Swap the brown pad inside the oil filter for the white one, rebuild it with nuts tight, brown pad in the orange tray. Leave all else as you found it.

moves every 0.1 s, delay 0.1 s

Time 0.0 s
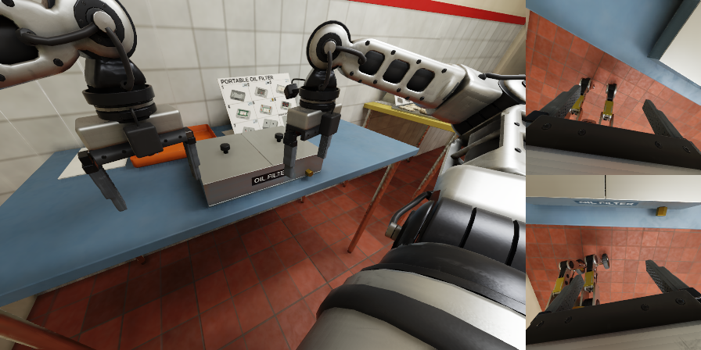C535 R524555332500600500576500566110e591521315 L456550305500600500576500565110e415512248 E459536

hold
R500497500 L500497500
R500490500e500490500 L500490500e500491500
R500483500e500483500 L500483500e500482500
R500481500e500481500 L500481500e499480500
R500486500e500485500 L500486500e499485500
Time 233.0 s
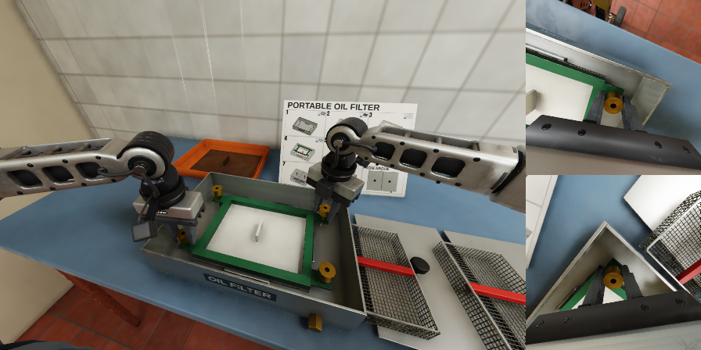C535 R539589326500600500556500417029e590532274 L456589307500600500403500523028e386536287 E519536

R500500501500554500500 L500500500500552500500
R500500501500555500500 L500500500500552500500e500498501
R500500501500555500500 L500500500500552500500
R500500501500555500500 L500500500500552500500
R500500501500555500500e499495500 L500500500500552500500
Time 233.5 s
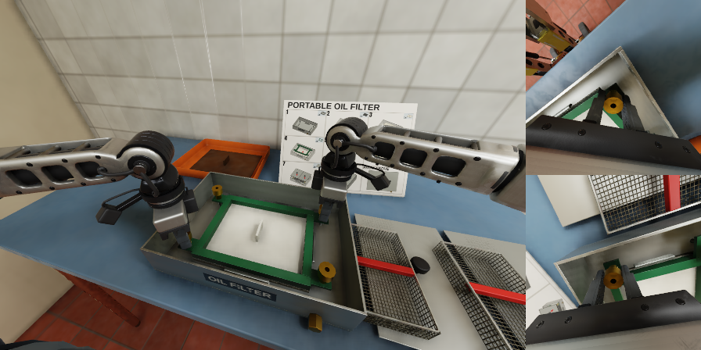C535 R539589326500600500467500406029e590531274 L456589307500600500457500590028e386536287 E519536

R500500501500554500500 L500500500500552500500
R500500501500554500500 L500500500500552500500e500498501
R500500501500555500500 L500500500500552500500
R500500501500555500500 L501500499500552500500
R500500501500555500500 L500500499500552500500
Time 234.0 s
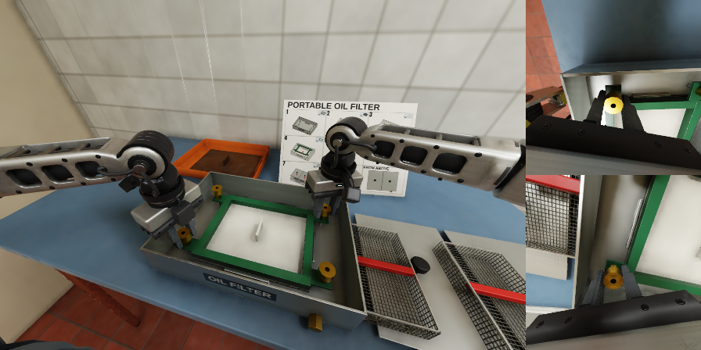C535 R539589326500600500400500491029e589529274 L456588307500600500559500581027e386535287 E519536

R500500501500554500500 L500500499500553500500
R500500501500554500500 L500500499500554500500
R500500500500555500500 L500500500500554500500
R499500500500555500500 L500500501500554500500e500498501
R499500499500556500500 L500500501500553500500
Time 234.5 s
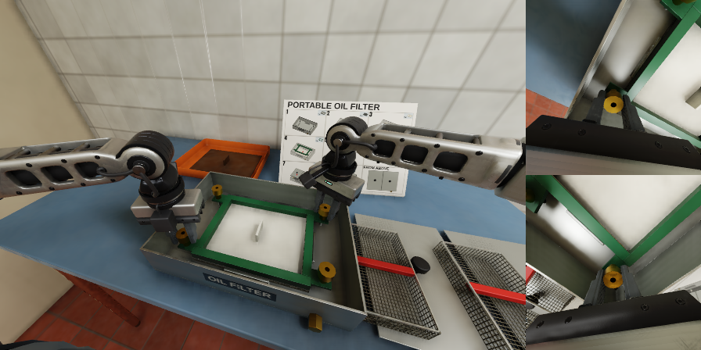C535 R540589326500600500441500580027e589528274 L456588306500600500600500495027e386536287 E519536

R499500500500557500500 L500500501500553500500
R499500501500553500500 L500501500500551500500
R500500501500534500500 L501501500500532500500
R500500501500513500500 L500500500500512500500
hold
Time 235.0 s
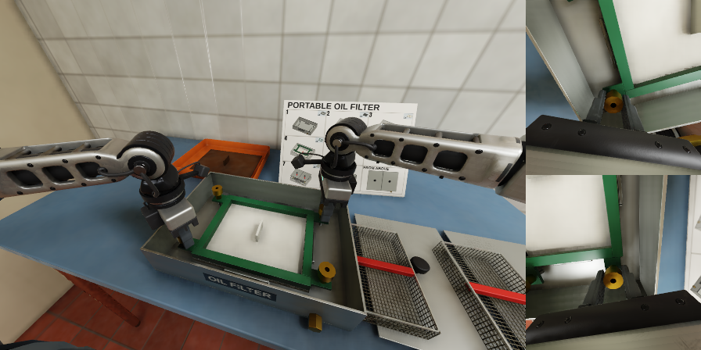C535 R539589326500600500515500599029e589528274 L456589307500600500570500428028e386536287 E519536

hold
R500500501500514500500 L501500500500514500500
R500500501500526500500 L501500500500527500500
R500500501500519500500 L500500499500522500500
R500500501500509500500
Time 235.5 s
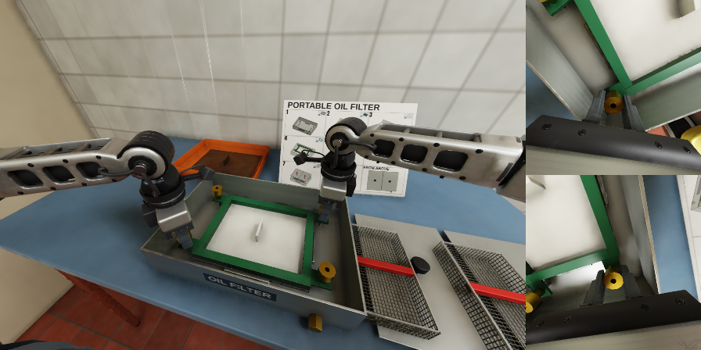C535 R539589326500600500535500594028e589527274 L456589307500600500554500416029e386536287 E519536

hold
hold
R501500501500502500518 L500500500500502500517
hold
hold
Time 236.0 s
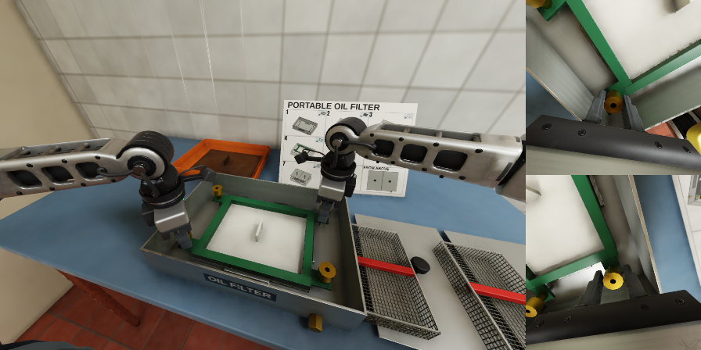C535 R539589326500600500542500591047e589527274 L456589307500600500548500412029e386536287 E519536

hold
hold
hold
R500497499 L500498500
R500485499 L500485500
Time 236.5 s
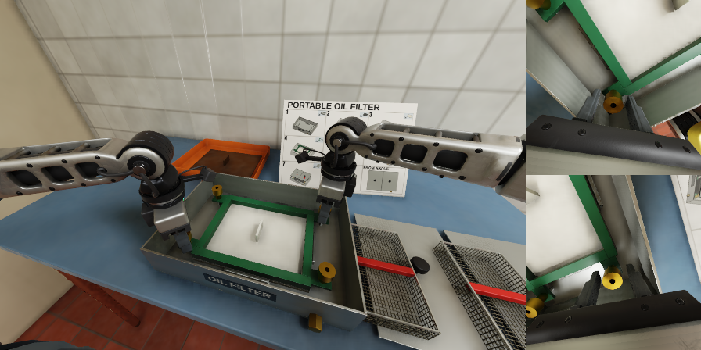C535 R539589326500600500543500590046e589527274 L456588307500600500546500411046e386536287 E519536

R501472500 L503472500500496500500
R508468497500496500500e500491500 L513469500500479500500e511489515
R517473494500492500500e512483489 L525474500499461500500
R527485490500492501500e522486483 L538484500499453500500
R534494487500493500500 L549495500500452500500
